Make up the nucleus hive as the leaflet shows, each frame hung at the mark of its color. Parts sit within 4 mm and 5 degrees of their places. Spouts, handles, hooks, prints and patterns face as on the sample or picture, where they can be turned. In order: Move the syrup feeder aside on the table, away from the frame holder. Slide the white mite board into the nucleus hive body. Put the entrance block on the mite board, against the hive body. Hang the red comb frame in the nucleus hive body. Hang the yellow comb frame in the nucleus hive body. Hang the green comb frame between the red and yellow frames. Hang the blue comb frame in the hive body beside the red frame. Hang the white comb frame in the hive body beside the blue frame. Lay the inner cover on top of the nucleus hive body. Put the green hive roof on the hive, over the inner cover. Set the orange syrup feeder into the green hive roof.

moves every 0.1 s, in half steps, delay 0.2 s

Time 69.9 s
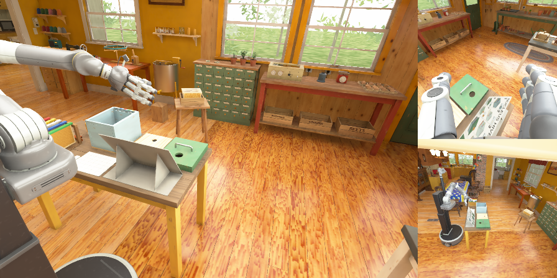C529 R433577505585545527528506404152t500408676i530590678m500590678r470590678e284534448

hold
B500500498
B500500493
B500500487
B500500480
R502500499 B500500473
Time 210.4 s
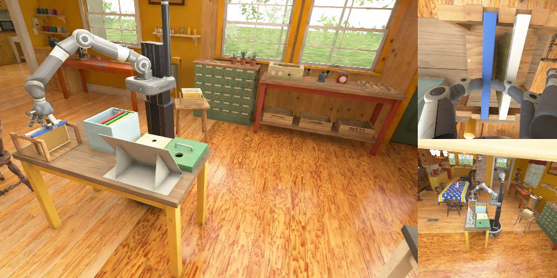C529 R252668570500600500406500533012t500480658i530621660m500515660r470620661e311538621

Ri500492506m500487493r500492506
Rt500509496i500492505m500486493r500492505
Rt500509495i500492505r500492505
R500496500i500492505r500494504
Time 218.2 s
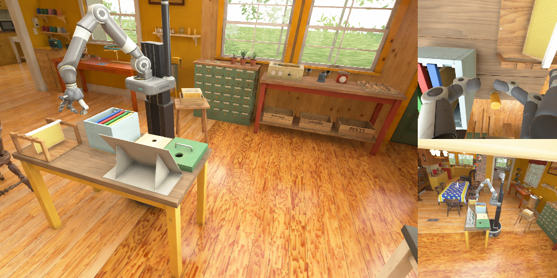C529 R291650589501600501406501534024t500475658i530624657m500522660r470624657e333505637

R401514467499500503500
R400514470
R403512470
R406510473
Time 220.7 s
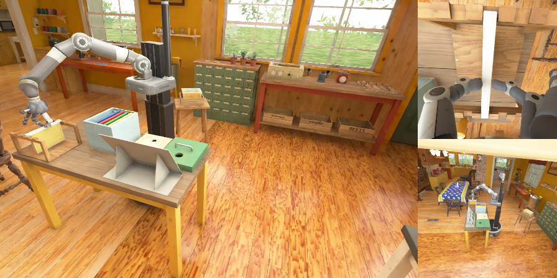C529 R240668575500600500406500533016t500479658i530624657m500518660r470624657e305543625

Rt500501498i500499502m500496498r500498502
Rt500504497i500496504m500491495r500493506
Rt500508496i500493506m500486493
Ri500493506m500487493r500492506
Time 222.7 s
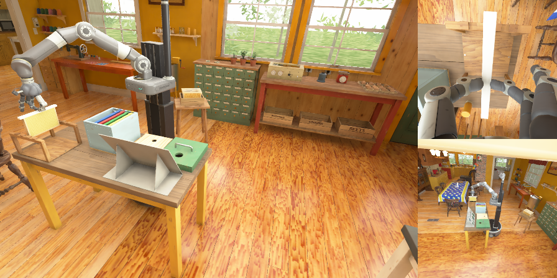C529 R241637575500600500406500533012t500480659i530598675m500515660r470594676e312528629

R593460534
R597464537
R596466535e563436542
R595466533
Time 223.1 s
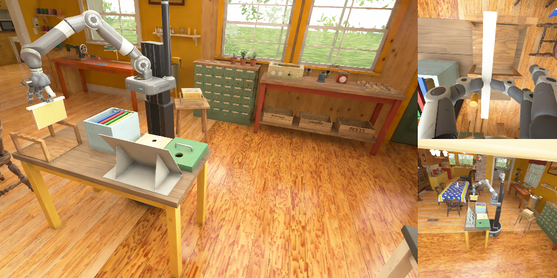C529 R257625581499600499406500533012t500480659i530597676m500515660r470594676e323513635

R597464532
R597464530
R598472531
R599482533
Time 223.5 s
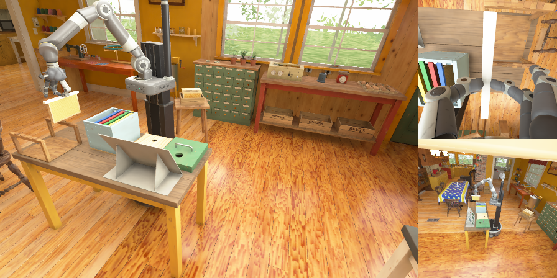C529 R278618588499600499406499533012t500480659i530597676m500515660r470594676e339499645

R600488535501502497500
R600492535
R599496538
R594496536
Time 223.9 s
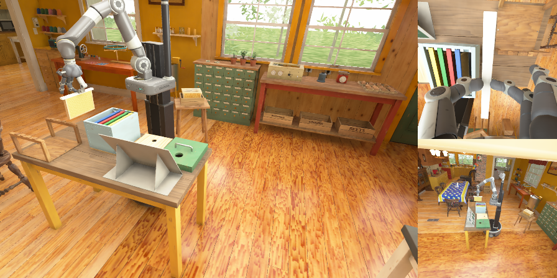C529 R297614594499600499406500534012t500480659i530597676m500515660r470594676e356490653

R580498531502502499500
R564502524
R544504516
R527502509
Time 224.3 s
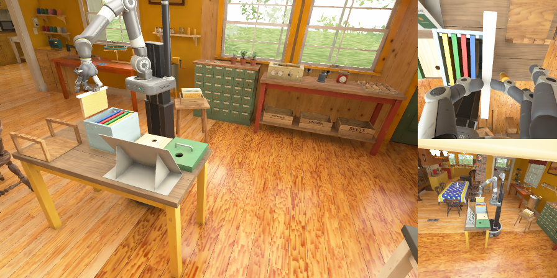C529 R320614602499600500406499535012t500480659i530597676m500515660r470594676e370486662

R514502506
R508502503
hold
hold
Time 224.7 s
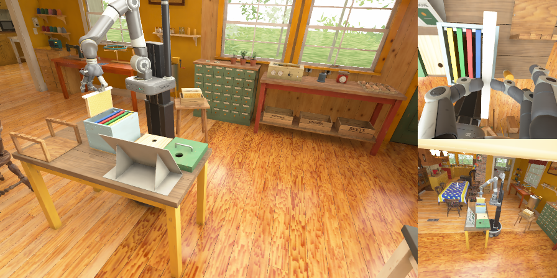C529 R325614604500600500406500535012t500480659i530597676m500515660r470594676e375486666

hold
R501516502499500498500
R502536504
R499558503499502498500
R498574501
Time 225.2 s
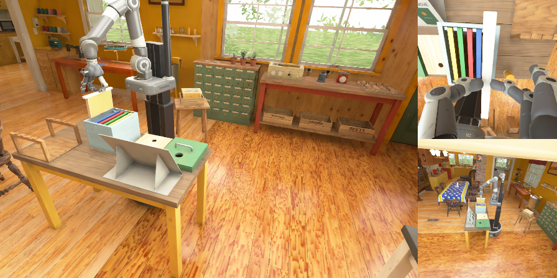C529 R326616604500600500406500535012t500480659i530597676m500515660r470594676e374486665

R501588502
R503592501500500500500
R502590499
R502582499
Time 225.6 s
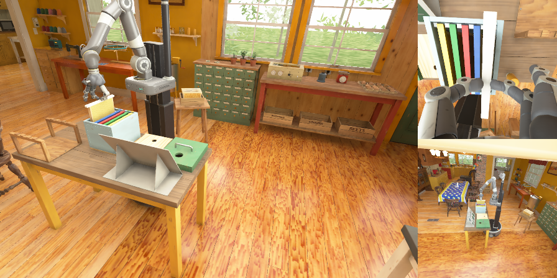C529 R326632605501600500407501536012t500480659i530597676m500515660r470594676e364488656

R500562500
R500542500
R501530502
R501522502
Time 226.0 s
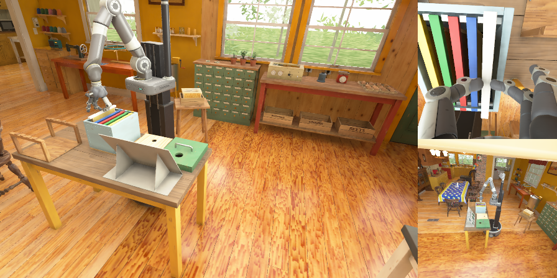C529 R326650605502600500407502536012t500480659i530597676m500515660r470594676e351494644

R500514500
R500506500
R500502500
hold
